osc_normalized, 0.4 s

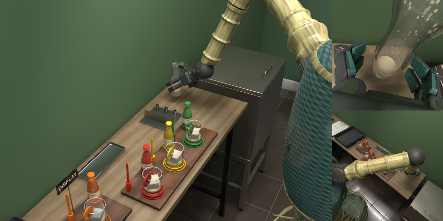R 572 -820 912, 59 -50 -64, -64 -77 0, 92. Base. Camera 463 911 1946, 8 -82 -57, -100 -9 0

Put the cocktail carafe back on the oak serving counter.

[-0.251, 0.195, 0.116, 0.012, -0.006, 0.002, -0.65, 0.000, 0.000, 0.000]
